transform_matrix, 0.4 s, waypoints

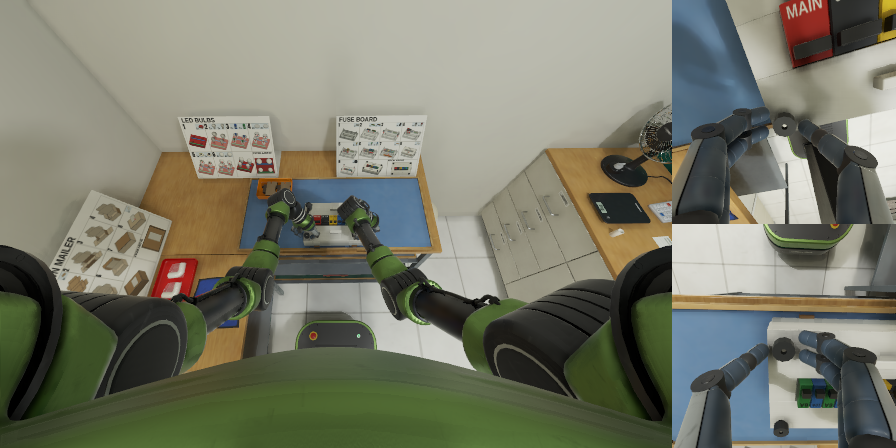R 521 -118 93, -1 1 -100, -13 99 2, 32, tips 0 -25 145, 12 24 147, -12 24 146. L 520 126 93, -1 1 -100, -35 -94 -1, 31, tips 0 25 145, 12 -24 146, -12 -24 146. Base. Head 0 63. Camera 98 1 1027, 45 0 -89, 0 -100 0
right matrix: -0.992 -0.129 -0.006 0.521 -0.129 0.991 0.015 -0.118 0.004 0.015 -1.000 0.093; gripper: 0.032; thumb: 0.000 -0.025 0.145; index: 0.012 0.024 0.147; middle: -0.012 0.024 0.146
left matrix: 0.936 -0.352 -0.006 0.520 -0.351 -0.936 0.013 0.126 -0.011 -0.010 -1.000 0.093; gripper: 0.031; thumb: 0.000 0.025 0.145; index: 0.012 -0.024 0.146; middle: -0.012 -0.024 0.146
base: 0.000 0.000 0.000
head: 0.001 1.098

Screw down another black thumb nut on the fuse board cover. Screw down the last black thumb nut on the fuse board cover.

right matrix: -0.372 -0.928 -0.001 0.522 -0.928 0.372 -0.001 -0.118 0.001 0.001 -1.000 0.093; gripper: 0.024; thumb: 0.000 -0.021 0.145; index: 0.012 0.019 0.147; middle: -0.012 0.020 0.146
left matrix: 0.764 0.645 -0.003 0.521 0.645 -0.764 0.000 0.126 -0.003 -0.002 -1.000 0.093; gripper: 0.025; thumb: 0.000 0.022 0.145; index: 0.012 -0.019 0.146; middle: -0.012 -0.021 0.146
head: 0.002 1.097
